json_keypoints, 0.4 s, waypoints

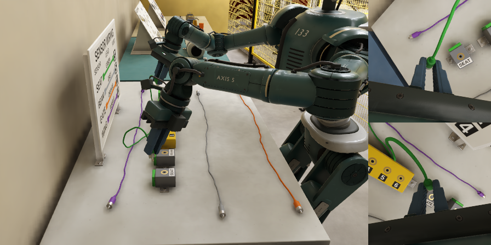R 552 -156 142, 36 -1 -93, 71 -64 29, 13. L 551 336 141, 39 6 -92, -70 -64 -33, 14. Base. Camera 503 1040 568, -4 -89 -45, -100 4 0
{"right": {"points": [508.4, -154.2, 253.5, 540.2, -145.2, 136.9, 563.8, -166.5, 146.4]}, "left": {"points": [504.0, 329.4, 251.0, 539.3, 325.4, 135.1, 562.6, 346.7, 146.4]}, "base": [0.0, 0.0, 0.000]}

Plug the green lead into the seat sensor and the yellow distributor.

{"right": {"points": [460.4, -77.7, 230.1, 522.0, -49.7, 130.5, 532.1, -66.8, 134.0]}, "left": {"points": [458.3, 318.8, 229.0, 523.3, 299.3, 129.5, 531.9, 316.9, 133.7]}}
